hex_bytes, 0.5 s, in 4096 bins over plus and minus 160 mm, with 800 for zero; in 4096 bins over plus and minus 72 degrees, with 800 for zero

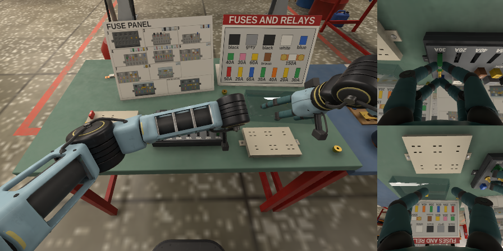R 294 371 346, -1 87 50, -100 0 -2, 41, tips 18 -29 131, 19 29 131, -19 66 131, -19 -66 131. L 103 472 380, 2 85 52, -100 3 -1, 2, tips 19 9 130, 19 -10 130, -19 -5 130, -19 5 130. Base. Head 0 52. Camera 541, 0 78 62, 100 0 0

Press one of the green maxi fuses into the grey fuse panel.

800800800800800800A1B800800800800800800800800800800800800849801885800800800FFF800800800800800800800800800800800800800800800800800
